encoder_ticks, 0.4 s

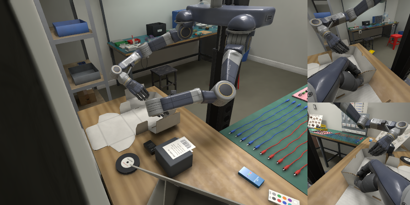R joints 27 68 -85 48 121 -95 -67, 456 -104 67, -53 6 -85, -9 99 13, 0, tips 16 41 124, 20 54 125, 4 52 125, -13 49 121, -28 51 109. L joints 25 61 -64 46 102 -105 -66, 458 121 68, -53 -5 -84, 10 99 -12, 0, tips 16 -40 123, 20 -52 126, 4 -51 124, -12 -49 122, -27 -49 110. Torso joints 542. Base. Camera 880 787 637, -39 -75 -54, -86 51 -7
2356,2826,1084,2594,3428,966,1287,0,16,41,124,20,54,125,4,52,125,-13,49,121,-28,51,109,2335,2740,1319,2573,3209,850,1297,0,16,-40,123,20,-52,126,4,-51,124,-12,-49,122,-27,-49,110,542,0,0,2048

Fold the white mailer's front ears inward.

2426,2817,1071,2709,3372,1095,1247,0,14,56,119,21,45,122,4,49,123,-11,47,120,-28,51,109,2402,2713,1302,2685,3158,960,1249,0,14,-52,119,20,-39,121,4,-49,123,-12,-45,121,-27,-49,110,540,0,0,2048
